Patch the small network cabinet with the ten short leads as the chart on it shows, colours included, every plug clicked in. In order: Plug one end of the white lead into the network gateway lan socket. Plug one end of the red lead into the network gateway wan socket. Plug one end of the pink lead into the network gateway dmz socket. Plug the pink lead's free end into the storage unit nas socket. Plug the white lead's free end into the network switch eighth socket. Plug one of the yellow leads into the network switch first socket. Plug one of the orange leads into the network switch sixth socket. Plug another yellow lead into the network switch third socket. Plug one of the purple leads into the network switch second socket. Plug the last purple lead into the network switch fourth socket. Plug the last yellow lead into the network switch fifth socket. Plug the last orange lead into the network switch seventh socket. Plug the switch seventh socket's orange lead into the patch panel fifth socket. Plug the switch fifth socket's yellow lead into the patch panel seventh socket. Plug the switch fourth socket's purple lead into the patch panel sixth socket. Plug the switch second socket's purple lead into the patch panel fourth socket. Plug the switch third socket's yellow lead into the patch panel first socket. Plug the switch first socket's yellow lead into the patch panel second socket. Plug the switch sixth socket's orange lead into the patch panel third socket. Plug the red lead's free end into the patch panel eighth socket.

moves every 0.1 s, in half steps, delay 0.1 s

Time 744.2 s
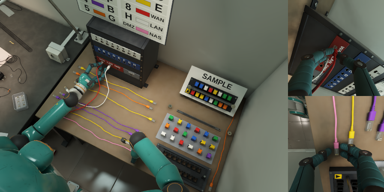C565 R506789309500600500543500590021t500480646i512518647m488519647e532687254 L456765418554499584456415527012t500506645i512488643m488467647e374767314

hold
hold
hold
Ri500504501
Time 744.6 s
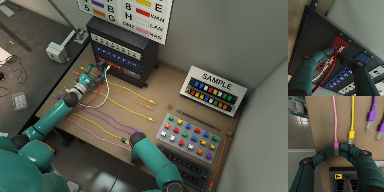C565 R506789309500600501543500590021t500480646i512518647m488519647e532687254 L456765418554499584455415527012t500506645i512488643m488467647e374767313

hold
hold
hold
hold
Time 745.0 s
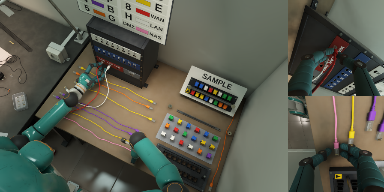C565 R506789309500600501543500590021t500480646i512518647m488519647e532687254 L456765418554498584455415527012t500506645i512488643m488467647e374767313

hold
Rt500499500
hold
hold
